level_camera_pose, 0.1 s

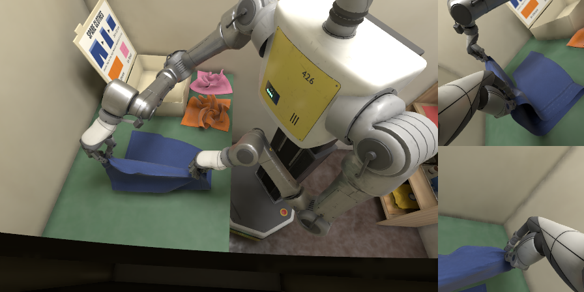R -361 657 326, -15 98 -11, -68 -18 -71, 0, tips 17 42 133, 24 56 135, 3 50 134, -11 50 131. L -33 734 311, -18 97 -15, 97 15 -21, 0, tips 20 -56 130, 25 -71 135, 6 -68 134, -11 -65 132. Base. Camera 1654, 3 87 50, 100 -3 0
R410664332485598489432482429000t500500500i500500500m500500500r500500500 L492684328482597485597515479000t500500500i500500500m500500500r500500500 B500500500

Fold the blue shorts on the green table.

R410665338486598488432482429000t503526488i497482492m503493495r500502501 L492684332482597484596514478000t501482490i497518494m500506498
